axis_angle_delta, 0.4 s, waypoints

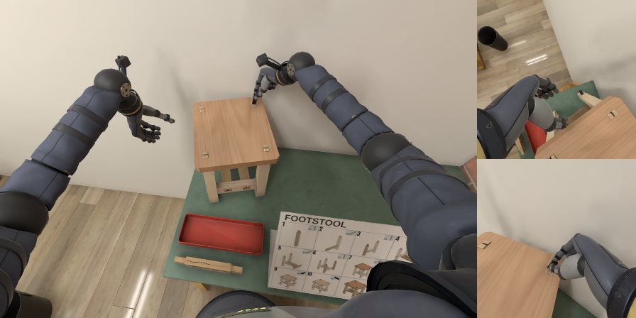R 742 -234 339, 9 38 -92, 99 -12 5, 0, tips 15 39 125, 16 55 126, 7 45 63, -10 42 57, -22 42 52. L 673 95 333, 14 -68 -72, -25 -72 64, 58, tips 15 -10 124, 21 -84 125, 4 -83 125, -12 -84 122, -28 -86 110. Base. Head -14 54. Camera 122 -17 842, 58 -14 -80, -24 -97 0

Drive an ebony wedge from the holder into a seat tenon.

right position: 0.0 0.2 -0.8; rotation: -0.97 0.14 -0.18 2.2; gripper: 0.1; thumb: 0.2 0.8 -0.2; index: 0.1 -0.8 -0.3; middle: 0.0 -0.1 0.0; ring: 0.0 0.0 0.0; little: 0.0 0.0 0.0
left position: 0.0 0.0 0.0; gripper: 5.8; thumb: 0.0 0.0 0.0; index: 0.0 0.0 0.0; middle: 0.0 0.1 0.0; ring: 0.0 0.0 0.0
base: 0.0 0.0 0.0
